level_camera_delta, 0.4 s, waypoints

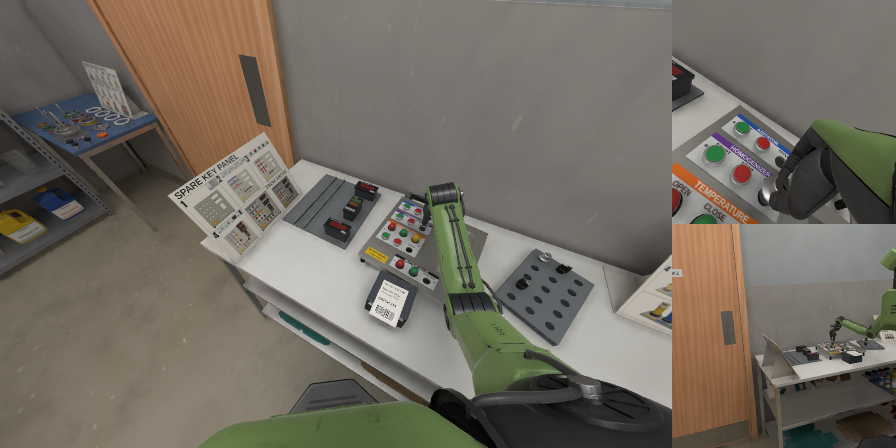R 318 591 522, 0 100 0, 54 0 84, 8, tips 15 30 124, 15 61 126, 7 45 63, -10 42 56. Base. Camera 702, 0 76 65, 100 0 0

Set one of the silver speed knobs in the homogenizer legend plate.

R501510501500500500492t501516495i502486495m500499501r500500500 B500500500
